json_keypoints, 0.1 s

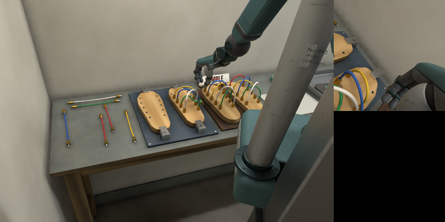R 409 341 114, 6 0 -100, 70 72 4, 22, tips 15 28 125, 21 65 125, 4 65 125. Base. Camera -436 279 612, 77 18 -61, 27 -96 6
{"arm": {"points": [402.1, 340.5, 234.1, 394.2, 325.5, 113.4, 423.8, 355.8, 115.2], "thumb": [15.0, 27.9, 124.5], "index": [21.4, 65.3, 125.1], "middle": [4.1, 65.4, 125.3]}, "base": [0.0, 0.0, 0.000]}

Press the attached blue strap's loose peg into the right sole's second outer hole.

{"arm": {"points": [412.5, 323.7, 212.9, 405.0, 309.6, 92.1, 435.5, 338.8, 94.3], "thumb": [15.0, 27.8, 124.5], "index": [21.3, 64.5, 125.9], "middle": [4.0, 65.4, 125.3]}, "base": [0.1, 0.0, 0.000]}
